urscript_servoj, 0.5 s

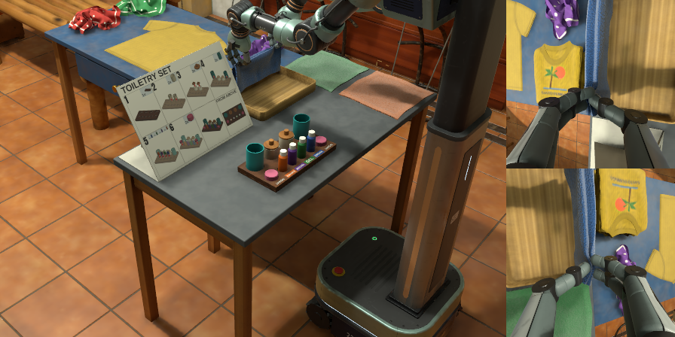R joints 34 -9 54 7 -69 0, 661 -100 151, 30 25 -92, 95 0 32, 0, tips 0 -9 143, 12 8 145, -12 9 146. L joints 34 -9 54 7 -69 0, 660 99 150, 31 -25 -92, -95 0 -32, 0, tips 0 6 143, 12 -2 143, -12 -10 146. Torso joints 862. Base. Camera -659 1477 1117, 54 -59 -60, -74 -67 1
servoj([0.5945, -0.1492, 0.9457, 0.1197, -1.2115, -0.0041]) # right
rq_move(254) # right
set_thumb([0.000, -0.009, 0.143]) # right
set_index([0.012, 0.008, 0.145]) # right
set_middle([-0.012, 0.009, 0.146]) # right
servoj([0.5925, -0.1507, 0.9470, 0.1179, -1.2090, 0.0008]) # left
rq_move(255) # left
set_thumb([0.000, 0.006, 0.143]) # left
set_index([0.012, -0.002, 0.143]) # left
set_middle([-0.012, -0.010, 0.146]) # left
set_torso([0.862])
set_base([0.000, 0.000, 0.0000])

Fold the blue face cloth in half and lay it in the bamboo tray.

servoj([0.5627, -0.1466, 0.9073, 0.1207, -1.1628, -0.0141]) # right
rq_move(255) # right
set_thumb([0.000, 0.007, 0.135]) # right
set_index([0.012, -0.005, 0.139]) # right
set_middle([-0.012, -0.005, 0.139]) # right
servoj([0.5616, -0.1499, 0.9079, 0.1169, -1.1612, -0.0069]) # left
set_thumb([0.000, -0.008, 0.135]) # left
set_index([0.012, 0.004, 0.140]) # left
set_middle([-0.012, 0.005, 0.139]) # left
set_base([0.000, 0.000, 0.0001])
